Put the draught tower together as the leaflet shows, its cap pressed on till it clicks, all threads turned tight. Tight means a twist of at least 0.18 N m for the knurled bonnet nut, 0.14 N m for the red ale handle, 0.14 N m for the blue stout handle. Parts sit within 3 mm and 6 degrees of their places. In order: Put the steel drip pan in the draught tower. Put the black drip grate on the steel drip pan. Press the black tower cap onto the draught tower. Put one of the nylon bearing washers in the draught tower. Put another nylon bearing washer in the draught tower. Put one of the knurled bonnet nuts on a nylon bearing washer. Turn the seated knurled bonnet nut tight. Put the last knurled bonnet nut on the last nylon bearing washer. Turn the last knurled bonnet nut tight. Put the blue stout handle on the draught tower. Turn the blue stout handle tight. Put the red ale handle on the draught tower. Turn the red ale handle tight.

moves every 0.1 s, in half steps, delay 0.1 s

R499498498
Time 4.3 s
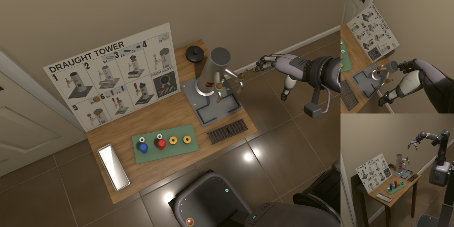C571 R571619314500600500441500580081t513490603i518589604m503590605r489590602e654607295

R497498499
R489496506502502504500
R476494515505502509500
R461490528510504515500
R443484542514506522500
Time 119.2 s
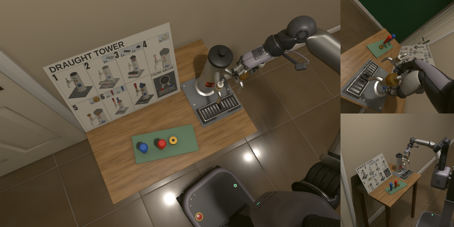C571 R572657341501600500406501465039t512513604i520564605m505565605r492534555e652633313

R500498496500492500500t500505500i500496500m500495500
R501498497502532499500t500504500
R501500497502578499500i499499500m500498499
R499500498502616499500t501509498i499496499m500496498r500500498
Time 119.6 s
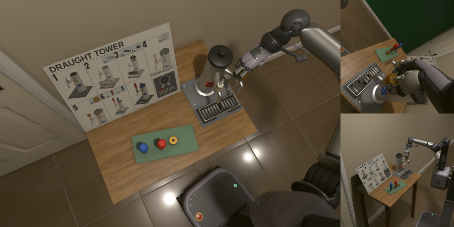C571 R572657341500600499412500453028t512519605i520559605m505559606r492534555e650633314

R501498497501634502500t502515496i499493498m500493497e569496463
R499498498501642502500t503515496i499492498r500500498
R498498496501642502500t503516496i499490498m499490497r500500498
R498498496501644502500t503515496r500500498e501452472
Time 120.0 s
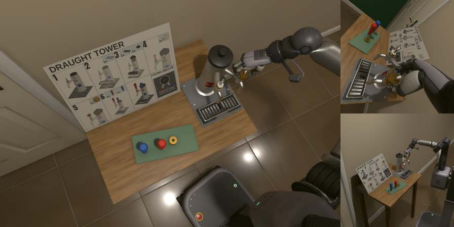C571 R572657341501600500402501520025t512521604i520559605m506559605r492534553e660631308

R498498496501644502500r500500498
R499498498503644501500m500491498r500500498
R499498498503644501500e420412475
R499498498504644500500t502513497i499492498m500493498r500500498
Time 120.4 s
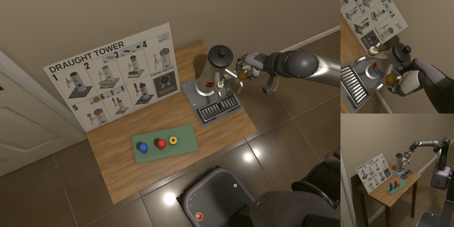C571 R572657341500600498447502585025t512521604i520558605m505558605r492534551e657622304

R499498498504646498500t502512497i499493498r500500498e381424478
R499498498504618498500t501506499i499496499m500497499r500500499
R497498499502568499500t500501500i499500500m500500501r500500501
R499498498502500499500t500499500i500502500m500502500
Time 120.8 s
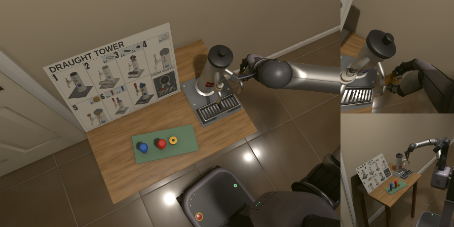C571 R572657341500600499524501597026t512520604i520558605m505558605r492534549e641609300

R499498498500436500500t501498500i500503500m500503500
R501498497500390500500t501497500i501504500m500504500e596554519
R501498497500368500500t500495500i500505500m500506500r500500502
R501498497501360502500r500500503
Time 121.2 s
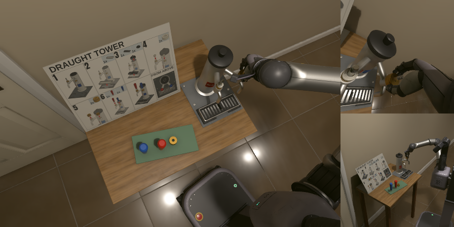C571 R572657341500600499506501600031t512518605i520561605m505561606r492534550e645611301

R499498498501360502500t500497500r500500504
R497498499501358502500e559586525
R497498499503358501500r500500502
R498498501501358502500
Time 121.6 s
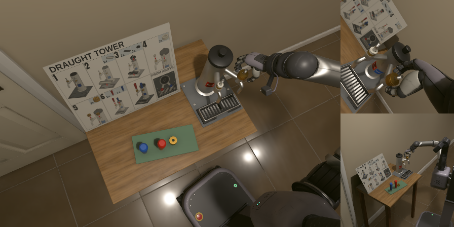C571 R572657340501600499433501574039t512514605i520565605m505565606r492534554e660624305

R500498500501360502500
R500498500501360502500r500500501
R498498501501358502500e435516540
R497498499500378504500t501505500i500495500m500494500
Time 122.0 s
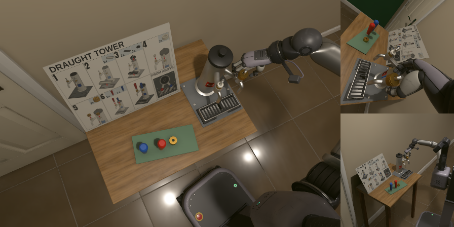C571 R572657341501600499400501504040t512513605i520565605m505566606r492534555e658631309

R496500497500414504500
R498500496499454503500t500505500i500495500
R500498496500480500500t500505500i500495500m500496500
Rt500501500i500499500m500499500
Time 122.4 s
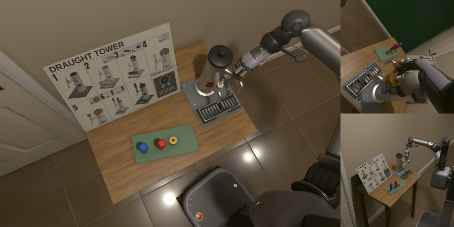C571 R572657341499600500413499450030t513518605i520560605m505560606r492534556e649633314

Rt501507498i499497499m500496498r500500499
R499498498t501513496i499495498m500493497r500500497
Rt501517495i499493498m500492497
R499498498502508499500t501515496
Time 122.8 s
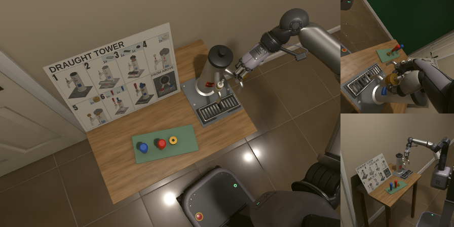C571 R572657341500600499415500447026t513520604i520558605m505559605r492534555e648633315

R499498498502546499500i499493499m500491498r500500498
R499498498502592499500r500500498
R501498497500626500500r500500498
R501498497501640502500
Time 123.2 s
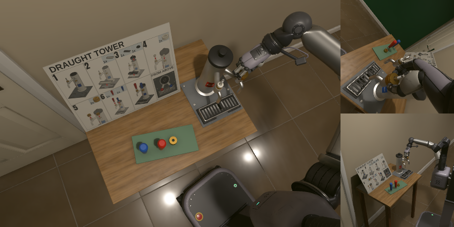C571 R572657341501600500406501466025t513521604i520558605m505558605r492534552e652632313

R499498498501644502500t501515496r500500498e546480464
R498498496501646502500
R499498498501646502500
R499498498503648501500t501514497m500492497r500501498e464426472
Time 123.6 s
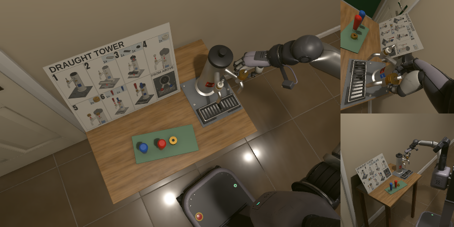C571 R572657341501600499410501544025t512521604i520558605m505558606r492534550e661629307

R499498498503648501500
R499498498502648499500
R500498500502648499500t502512497r500501499e388414474
R499498498502640499500t501509498i500496499m500495498
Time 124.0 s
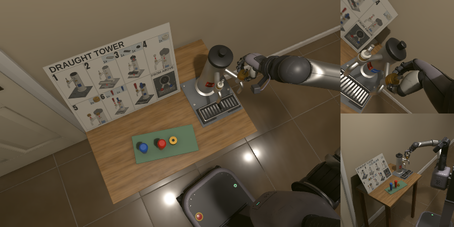C571 R572657341500600499472501596025t512521604i520558605m505558605r492535548e653616302

R499498498504596498500t500503500i500499500m500498500
R499498498504538498500t499500500i500501500m500501500r500499501
R501498497502466499500t500498500i500502500m500502500e532516508
R501498497500412500500t501497500i500504500m500503500
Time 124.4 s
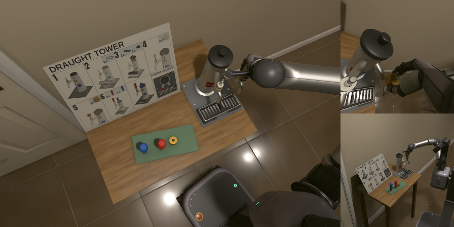C571 R572657341500600500532500595027t511519605i520558605m505559606r492536547e638607299

R502498499500378500500t500496500i500505500m500504500
R499498498501364502500t500495500i500505500m500505500r500499503e606582524
R499498498501360502500t501496500r500499505
R499498498501360502500
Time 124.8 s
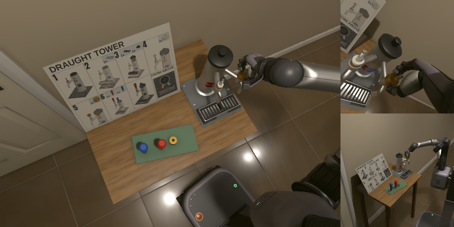C571 R572657341500600499475501597036t512516605i520563605m505563606r492535549e652615302

R499498498501360502500r500500504
R500498500501360502500r500500503
R500498500501360502500e492546532
R498498501501360502500
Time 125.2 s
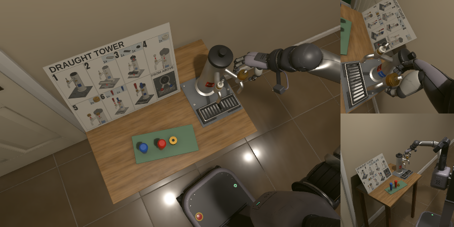C571 R572657340501600499413501550040t513513604i520565605m505566606r492534554e661628306

R498498501501360502500
R497498499502364504500t500504500i500496500m500495500
R496498497502396504500t500505500i500495500
R496498497501436502500t500505500m500495500
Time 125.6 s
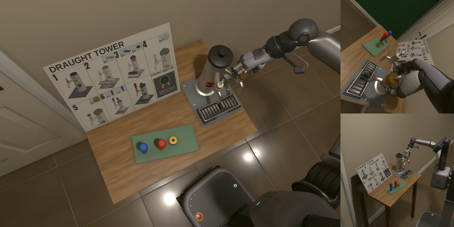C571 R572657341501600500403501474039t513513604i520565605m505565606r492534555e654631312

R498498496501478502500t500505500i500495500m500495500
R500498496500510500500t500504500e507508501
R501500497500556500500t500503499i499499500m500498499
R501500497499598498500t501509498i499496499m500496498r500500498
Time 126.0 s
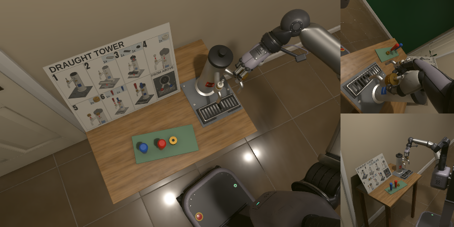C571 R572657341500600500413500451028t513518605i520559605m505559606r492534555e649631314

R501500497500626500500t502516496i499493498m500493497
R500498496501638502500i499492498m500492497r500500497
R498498496501642502500t503516496i499491498m500491497e540476465
R498498496501644502500t503515496r500500498
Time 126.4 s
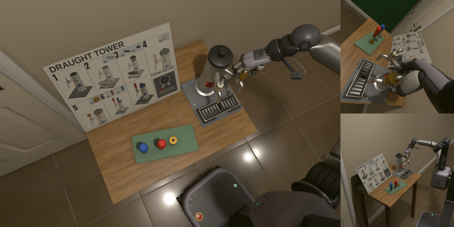C571 R572657341501600500401501510026t512521604i520559605m505559605r492534553e659631309

R498498496501644502500r500500498e487446475
R498498496503644501500r500500498e459438483
R497498499503644501500
R497498499503644501500r500500498e410422485
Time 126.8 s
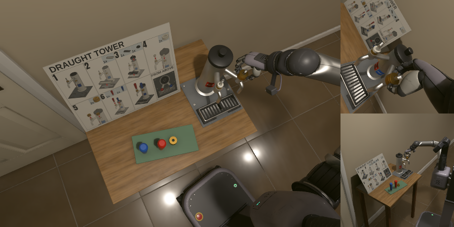C571 R572657341500600499439501579025t512521604i520559605m505558605r492534551e659623304

R499498498504646498500
R499498498504638498500t503512497i499494498m500494498e384436483
R499498498504594498500t501504499i500498499m500498499r500500501
R499498498502538499500t500499500i500501500m500501500
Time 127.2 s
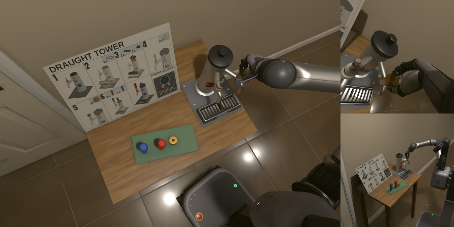C571 R572657341500600499516501599025t512520604i520558605m505558605r492534549e643611302

R499498498500466500500t500498500i500502500m500502500
R499498498500412500500t500497500i500504500m500503500
R499498498500376500500t500496500i500505500m500505500e603562517
R499498498502362499500t500495500m500505500r500500502
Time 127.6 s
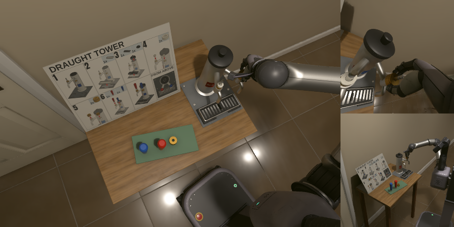C571 R572657341500600499515501599030t512518604i520561605m505560605r492534550e643611301

R499498498503360501500i500503500r500500504
R499498498503358501500t501498500r500500504
R499498498501358502500r500500503e546578523
R500498500501358502500r500500502
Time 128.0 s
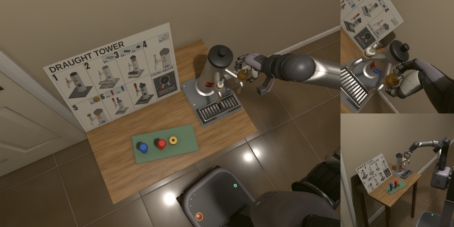C571 R572658340500600499441501580039t512514604i520565605m505565605r492534553e659624305

R501498502501360502500
R498498501501360502500
R497498499501358502500e443516538
R496498497501362502500t500504500i500496500m500496500
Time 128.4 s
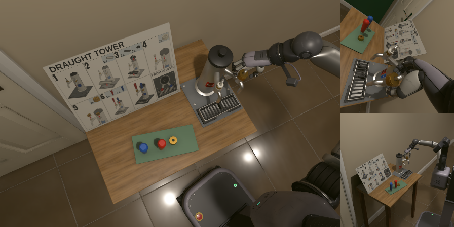C571 R572657341501600499401501514039t513513604i520565605m505565605r492534555e660632309

R496498497500396504500t500505500
R496498497499434503500i500496500m500496500
R499498498501470502500t500504500i500496500m500496500
Rt500503500i500496500m500496500
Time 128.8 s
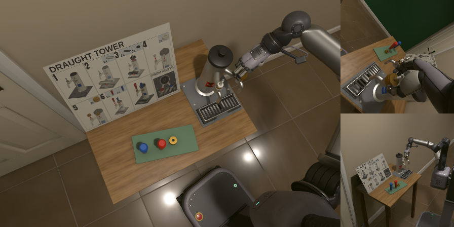C571 R572657341500600499412499452032t513517604i520562605m505562605r492534555e649633314

Rt500503500
Ri499500500m500499500
Rt501509498i499498499m500496498r500500498
Rt501515497i499494499m500494498
R499498498500524500500t501515496m500493498r500500497
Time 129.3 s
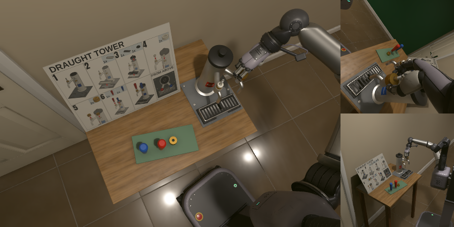C571 R572657341500600500415500447028t513519604i520559605m505559605r492534555e648633314

R499498498500570500500t501515496i499492499m500492498
R500498496500610500500t501516496i499491498m499491498r500500498
R500498496500636500500r500500498e573498463
R498500496500642500500t501515496r500500498
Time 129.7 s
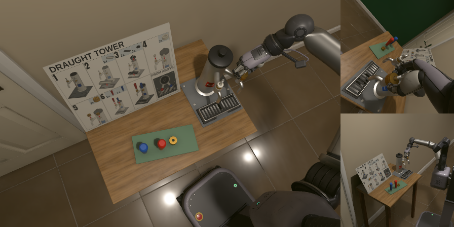C571 R572657341501600500403501475025t513521604i520558605m505559605r492534552e654632312

R498500496501646502500
R499500498501646502500t502512497i499493499m500492498r500500498e507456471
R499498498501646502500i499494499m501493498r500500498
R497498499501646502500t502510498e450424479
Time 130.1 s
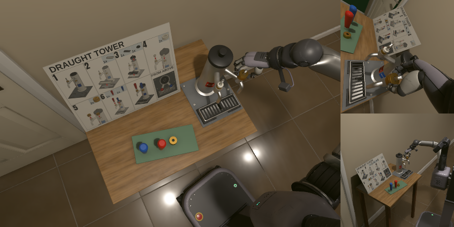C571 R572657340501600500416501553025t512521604i520558605m504558605r492534550e661629306

R499498498502648499500t502509498i499495499m500494498r500501498
R499500498502648499500t502508498m500495498
R499500498502648499500i499496499e381420478
R499498498504620498500t501504499i499498499m500498499
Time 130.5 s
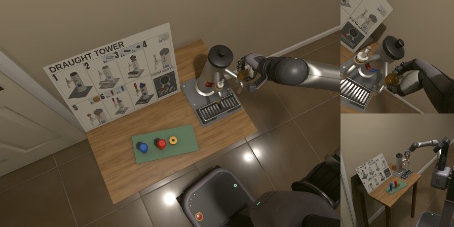C571 R572657341499600499482501598025t512520604i520558605m505558605r492535548e651615302

R499498498504570498500t499501500i501500500m500500501r500499501
R499498498502502499500t499499500i500502500m500502500
R501500497500436500500t500498500i500503500m500503500e556528511
R501500497499392498500t501497500i500504500m500504500
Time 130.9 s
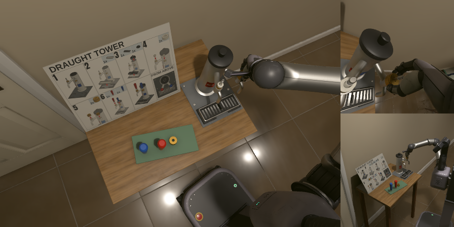C571 R572657341500600500531500595028t511519604i521559605m505560606r492534548e639608300

R501498497500368500500t500494500i500506500m500506500r500500502
R499498498500362500500t500495500m500504500r500500504e599588524
R499498498501360502500r500500505
R499498498501360502500t501499500r500500505
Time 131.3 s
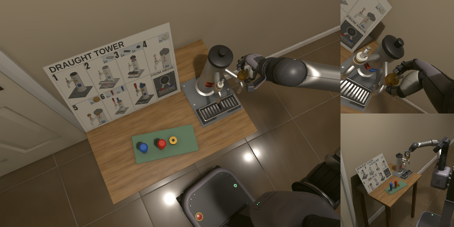C571 R572657340500600499465501594038t512514604i520565605m505565605r492534550e654618303

R500498500501360502500
R498498501503360501500r500500502
R498498501503360501500
R498498501501360502500e455522535
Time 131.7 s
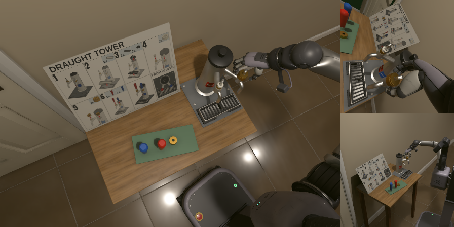C571 R572658340501600499409501541040t513513604i520566605m505565605r492534555e661630307

R497498499501360502500
R497498499499380503500t500505500i499495500m500495500
R496498497499416503500
Rt500505500i500495500m500495500
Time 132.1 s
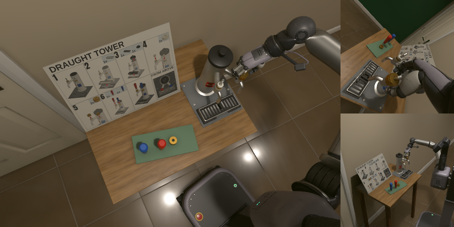C571 R572658341501600500406501466039t513514604i520565605m505565605r492534555e652632313

R500498496501492502500t500504500i500495500m500495500
R501498497500532500500t500504500
R501500497502578499500t500502500i500499500m500499500e555506480
R501500497502614499500t501508498i500498499m500497498r500500499
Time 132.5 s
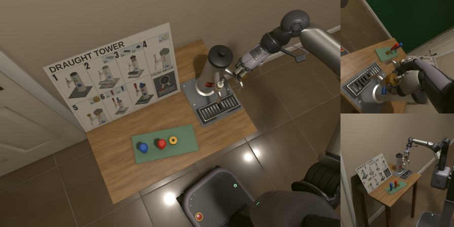C571 R572657341500600500412500453028t512518605i520559605m505559606r492534555e650632314

R501498497500634500500t502514496i499494498m500494497r500500497
R499498498501642502500t502515496i499493498m500491497
R496498497501644502500t502514496i499491498m499489497e526468468
R496496497504644503500r500500498
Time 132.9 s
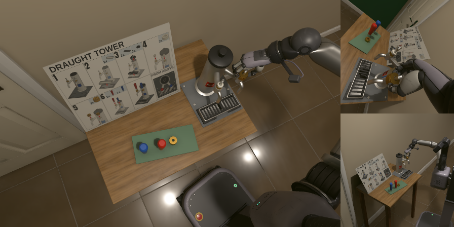C571 R572658341501600499402502520025t513521604i520559605m506560605r492534553e660631308

R497496499502644504500r500500498
R499496498501644502500m500491497r500500498e446420475
R499496498503644501500t502515496r500500498
R499498498503644501500
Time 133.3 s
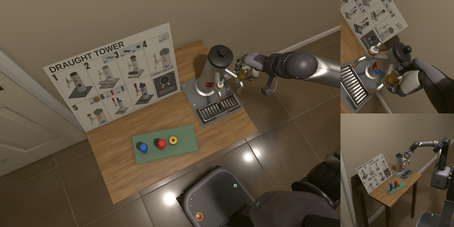C571 R572658341500600499448501585025t513521604i520558605m505558605r492534551e657622304

R499496498503644501500r500501498e383424477
R499496498503618501500t501508499i499496500m500496499r500500499
R499496498502568499500t499500500i499500500m499500500r500500501
R499496498502500499500t500499500i500502500m500502500
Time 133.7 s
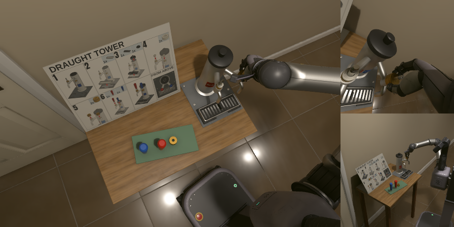C571 R572658341500600499524501597025t513520604i521558605m505558605r492534549e641609300

R501498497500436500500t500498500i500503500m500503500e559528512
R501498497500390500500t501497500i501504500m500504500
R501498497500368500500t500495500i500505500m500505500r500500502
R499500498500360500500r500500503e602588525
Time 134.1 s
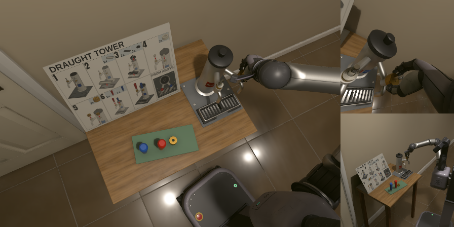C571 R572658341500600499506501600031t512518604i520561605m505561605r492534550e645611301

R499498498501358502500r500500504
R499498498501358502500i500502500m501501500r500500503
R500498500501358502500r500500502
R500498500501360502500r500500502
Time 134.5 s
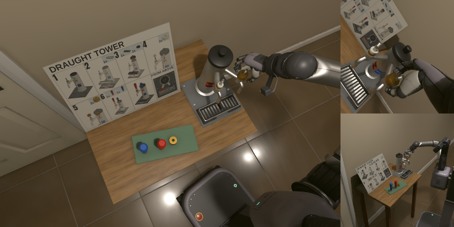C571 R572658340501600499433501574039t512514604i520565605m505565605r492534554e660625305

R498498501501360502500r500500501
R498498501502358504500e457528539
R497498499502358504500
R497500499500378504500t500505500i499495500m500495500
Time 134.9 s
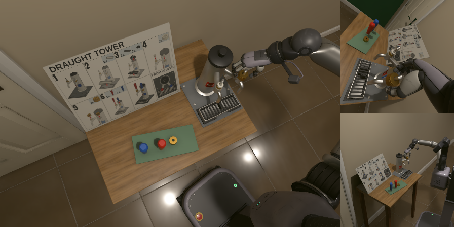C571 R572658341501600499400501504040t512513604i520565605m505565605r492534555e658632309

R496498497499414503500
R498498496501454502500m500495500
Rt500504500i500496500m500495500
R501498497500494500500t500504500i500496500
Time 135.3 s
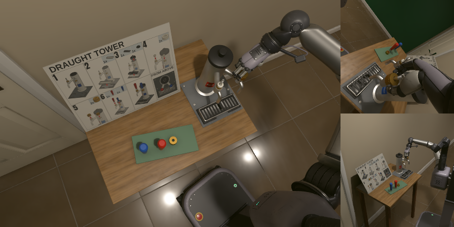C571 R572658341500600500414499450031t512518604i520561605m505561605r492534555e649632314

Ri500499500m500498499
R499500498t501509498i500496499m500495498r500500498
Rt502515496i499493498m500493497
Rt502516495r500500497
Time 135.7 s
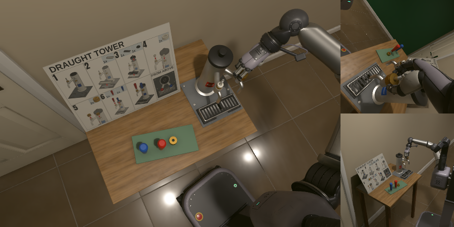C571 R572658341500600499415499447027t512519605i520559605m505559605r492534555e648632314

Rt501516495i499492498m499491497
R498498496502524499500t502524492i499488497m499487496r500500498
R499498498502566499500t503527490i499486496m499486495r500500498
R499498498502592499500t503528490i498486496m500486495r500500498
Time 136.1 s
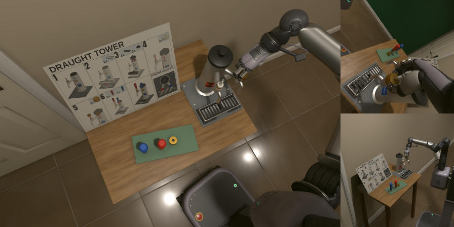C571 R572658341500600499414499449025t512521604i520558605m505558605r492534552e649632314

R499498498501590502500i498486496r500500498
R499498498501574502500t503525491i498488496m500487495r500500498
R499498498498564501500t504523492i498488497m499488496r500500498
R499498498500558500500t504520494i498491498m499490497r500501498e523502488
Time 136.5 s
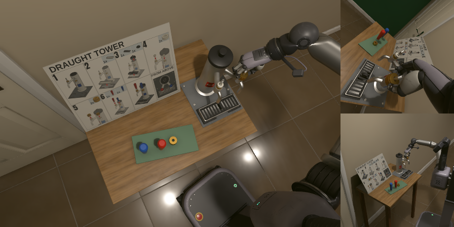C571 R572658341500600500400500495024t511521604i521558605m506557605r492534550e658632310

R499498498500558500500
R499498498500556500500t505523492i498489497m500488495
R499498498500558500500t506525491i498487496m500486494r500501499
R499498498500558500500t507528490i498486496m499485494
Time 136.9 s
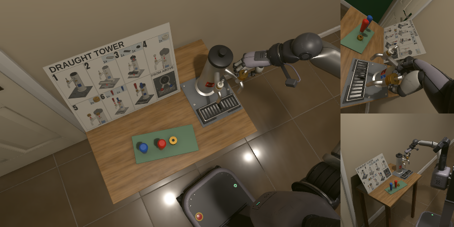C571 R572658341500600500404500528024t510521604i520558605m505558605r492535548e661631308

R499498498500558500500
R500498500500552500500r500501500
R500498500500540500500t510528489
R500498500500530500500
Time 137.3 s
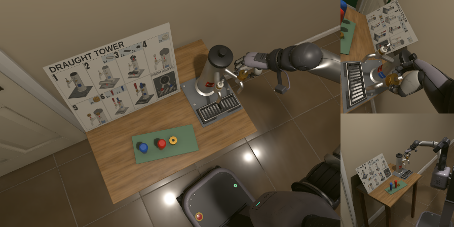C571 R572658340500600500417500556024t507521604i520556605m505558605r492536547e661628306

R500500500500500500500t513528489
hold
R499498498
hold
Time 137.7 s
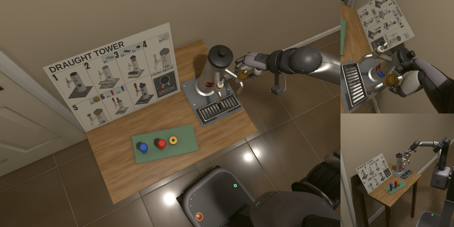C571 R572658341499600500421500562023t508522604i521557605m504558605r492536547e661627305

Rt513528489i497486495
Rt512525491i497487496m500486494
Rt506512498i498494499m500494498
Rt499500500i500501500m500501500
R498496496t500498500i500502500m500502500
Rt500498500i500503500m500503500
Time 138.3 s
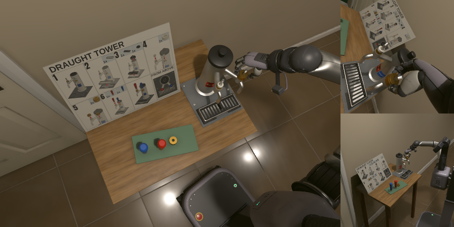C571 R572658341500600500420500560025t508520604i521557605m504558605r492536547e661627305

R499498498500500500500t501497500i500504500m500503500
R499498498t503492500i500508500m500508500r500499503
R499492498t504493500i499506500m501506500r500499504
R499482498m501504500r500499504
